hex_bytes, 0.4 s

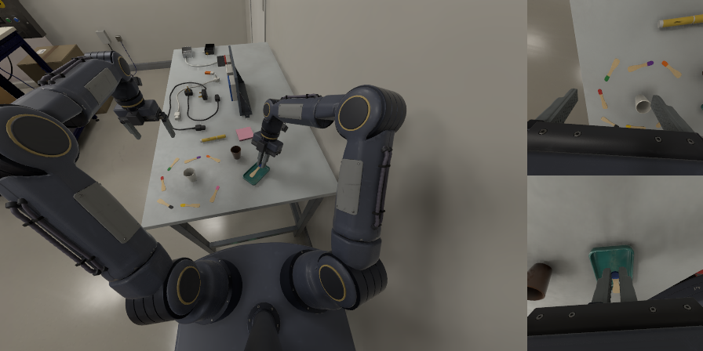R -8 575 435, -23 93 -28, 78 0 -62, 11. L -386 442 465, 0 100 0, 100 0 8, 110. Camera 618, 0 84 55, 100 0 0

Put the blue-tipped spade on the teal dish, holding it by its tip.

83F7EA89D8077FF81BFF3800800800800800800000
